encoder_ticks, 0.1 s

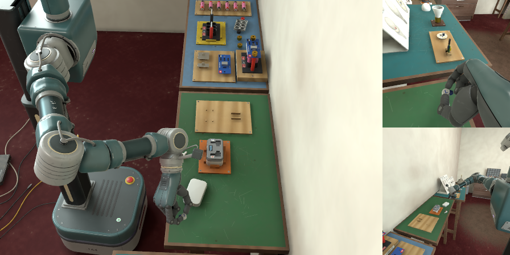R joints 98 67 -122 112 -132 98 -2, 485 -426 48, 46 -23 -86, -45 -89 0, 4, tips 18 33 106, 18 59 108, 7 44 68, -10 41 61, -21 40 55. Torso joints 668. Base. Camera 580 -992 1049, -9 67 -74, 99 13 0
3166,2811,661,3321,543,3160,2024,4,18,33,106,18,59,108,7,44,68,-10,41,61,-21,40,55,668,0,0,2048

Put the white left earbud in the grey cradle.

3204,2825,676,3392,518,3144,1935,1,17,35,105,18,56,106,7,44,68,-10,41,61,-20,40,55,668,0,0,2048
